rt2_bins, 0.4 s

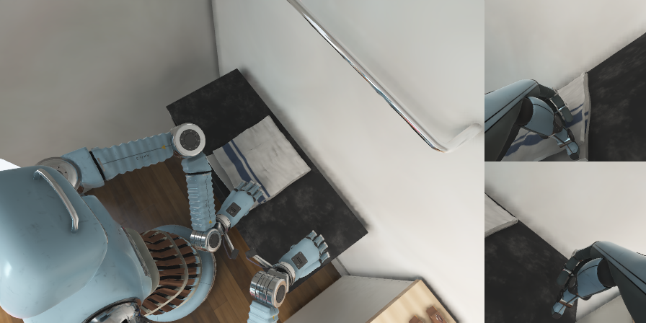R 514 -250 99, 0 1 -100, 100 1 0, 35, tips 16 63 127, 25 114 127, 6 115 127, -11 116 122, -28 118 106. L 472 -31 31, 19 6 -98, -94 -29 -20, 43, tips 16 -60 127, 25 -119 127, 6 -119 127, -11 -120 122, -27 -123 106. Camera 328 -191 1015, 20 29 -94, 83 -55 0

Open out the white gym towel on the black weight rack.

0 128 128 128 128 128 128 172 128 128 128 128 128 128 128 128 128 128 128 128 128 128 128 128 128 123 128 128 128 154 128 128 128 128 128 128 128 128 128 128 128 128 128 128 128
